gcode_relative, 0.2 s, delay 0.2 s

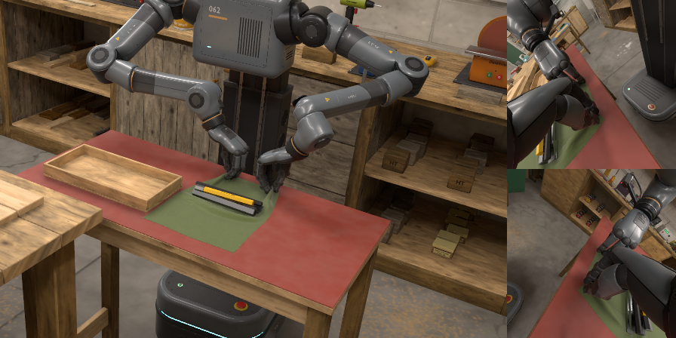R 346 120 18, 1 0 -100, 11 99 1, 0, tips 16 37 125, 24 52 125, 6 51 126, -13 47 121. L 359 245 17, 1 0 -100, 11 99 0, 0, tips 16 -38 125, 24 -54 126, 6 -50 126, -13 -48 121. Base. Camera 1792 703 803, -84 -30 -44, -38 92 10

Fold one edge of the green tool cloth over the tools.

T1 G91 G1 X6.8 Y0.3 Z17.7 A-0.4 B0.0 C0.6 S0.0
T1 M100 (thumb) 1.3 5.3 -3.4
T1 M100 (index) -1.0 -4.0 -2.1
T1 M100 (middle) 0.0 -2.3 -1.1
T2 G91 G1 X6.1 Y-1.8 Z17.8
T2 M100 (thumb) 3.0 -20.7 -10.1
T2 M100 (index) -0.3 11.6 -6.3
T2 M100 (middle) 0.0 6.0 -3.2
